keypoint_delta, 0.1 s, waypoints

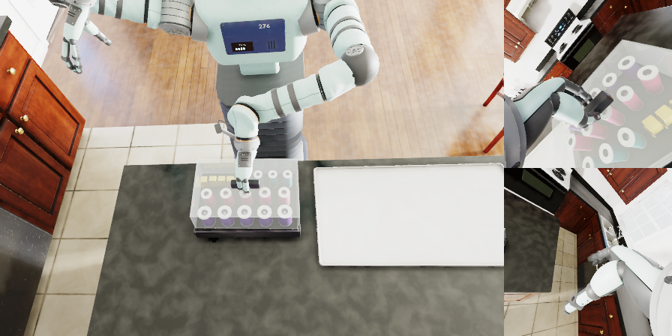R -430 581 633, 0 100 0, -58 0 -82, 81, tips 13 -10 103, 18 89 104, 3 90 105. L -107 894 437, -3 100 -5, 4 5 100, 13, tips 13 -26 104, 18 -53 105, 4 -52 106. Base. Camera 1046, -8 88 47, 100 10 0

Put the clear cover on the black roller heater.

R500500501499500499501500498 L495506493504499492505502519t501488496i499506498m500507497 B500500500
